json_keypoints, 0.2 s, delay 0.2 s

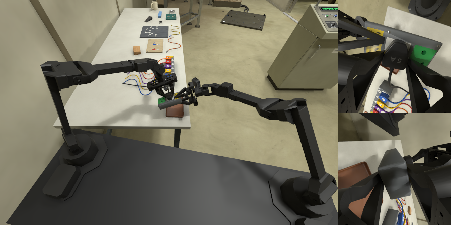R 406 81 937, -26 92 -30, -6 30 95, 35. L 415 129 953, 8 -35 -93, -26 90 -36, 39. Camera -133 15 1500, 61 12 -78, 20 -98 0
{"right": {"points": [436.3, -29.5, 973.0, 407.2, 72.5, 910.5, 404.1, 88.9, 962.7]}, "left": {"points": [405.0, 170.9, 1065.2, 407.0, 155.0, 942.7, 422.2, 102.3, 963.9]}}

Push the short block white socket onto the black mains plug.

{"right": {"points": [437.5, -30.5, 972.6, 409.2, 66.6, 895.2, 404.8, 92.6, 976.9]}, "left": {"points": [404.5, 170.2, 1065.3, 408.0, 149.6, 944.6, 420.5, 105.8, 962.3]}}
